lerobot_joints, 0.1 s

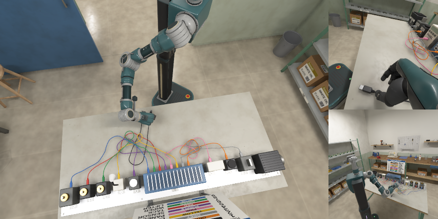R joints -50 21 63 89 93 -92 -70, 50 -468 62, -14 36 -92, 95 30 -2, 14, tips 15 26 124, 15 68 125, 7 44 74, -10 40 66, -22 39 60. Torso joints 806. Base. Camera 330 -775 1142, -19 34 -92, 86 51 1
{"j1.pos": -50.0, "j2.pos": 21.1, "j3.pos": 63.1, "j4.pos": 89.4, "j5.pos": 92.7, "j6.pos": -92.0, "j7.pos": -69.8, "grip.pos": 15, "thumb_x.pos": 14.9, "thumb_y.pos": 26.3, "thumb_z.pos": 124.4, "index_x.pos": 15.2, "index_y.pos": 67.6, "index_z.pos": 125.4, "middle_x.pos": 6.6, "middle_y.pos": 43.5, "middle_z.pos": 74.1, "ring_x.pos": -10.1, "ring_y.pos": 40.3, "ring_z.pos": 66.1, "little_x.pos": -21.6, "little_y.pos": 39.3, "little_z.pos": 59.5, "t1.pos": 805.9, "forward.pos": 0.0, "left.pos": 0.0, "turn_left.pos": 0.0}

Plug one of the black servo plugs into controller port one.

{"j1.pos": -49.4, "j2.pos": 21.9, "j3.pos": 60.8, "j4.pos": 85.1, "j5.pos": 92.8, "j6.pos": -93.9, "j7.pos": -76.7, "grip.pos": 15, "thumb_x.pos": 15.0, "thumb_y.pos": 26.2, "thumb_z.pos": 124.4, "index_x.pos": 15.1, "index_y.pos": 67.7, "index_z.pos": 125.4, "middle_x.pos": 6.6, "middle_y.pos": 43.5, "middle_z.pos": 74.1, "ring_x.pos": -10.2, "ring_y.pos": 40.5, "ring_z.pos": 65.5, "little_x.pos": -21.1, "little_y.pos": 39.1, "little_z.pos": 59.5, "t1.pos": 805.9, "forward.pos": -0.1, "left.pos": 0.1, "turn_left.pos": 0.0}
